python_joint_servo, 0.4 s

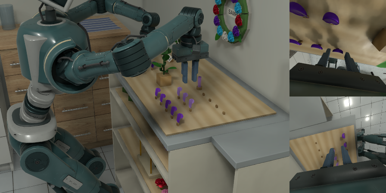R joints 141 63 -126 104 -67 95 128, 412 -342 181, 1 0 -100, -100 5 -1, 23. L joints 103 32 -103 98 113 -90 60, 410 122 58, -26 1 -96, -5 -100 0, 46. Torso joints 312. Base. Camera -158 -1390 713, 32 83 -45, 93 -37 -2
right.servo_j([2.468, 1.103, -2.201, 1.815, -1.172, 1.663, 2.230])
right.gripper.move(0.023)
left.servo_j([1.793, 0.567, -1.791, 1.713, 1.976, -1.577, 1.048])
left.gripper.move(0.046)
torso.move(0.312)
base.move(0.000, 0.000, 0.000)

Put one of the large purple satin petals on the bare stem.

right.servo_j([2.467, 1.103, -2.201, 1.815, -1.172, 1.663, 2.229])
left.servo_j([1.774, 0.562, -1.798, 1.704, 1.966, -1.568, 1.042])
